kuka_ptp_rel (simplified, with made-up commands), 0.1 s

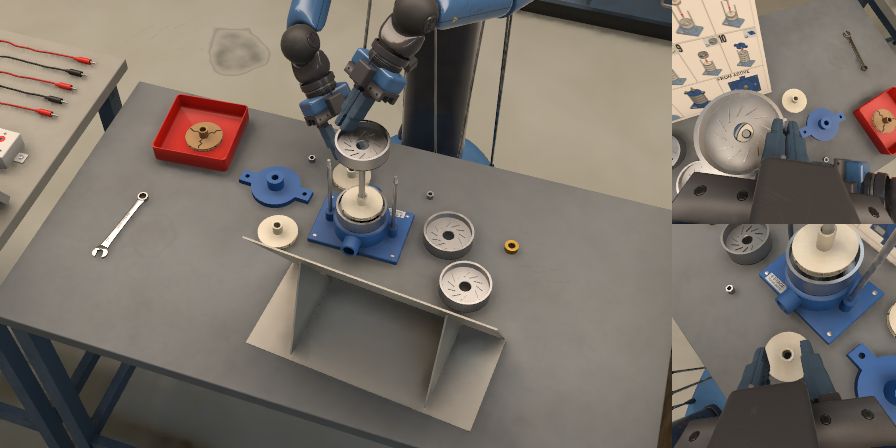R joints -6 -18 92 39 -53 -69, 374 -72 77, 35 54 -77, 84 -54 0, 38. L joints -32 -3 112 3 -69 -3, 476 -39 262, 52 -37 -77, -57 -82 1, 5. Torso joints 845. Base. Camera 1539 324 1426, -57 -21 -79, -32 95 -1

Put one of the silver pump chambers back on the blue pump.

L: PTP_REL {A1 0.03, A2 -0.28, A3 -1.51, A4 0.03, A5 1.90, A6 -0.14}
L: GRIP(0.4)
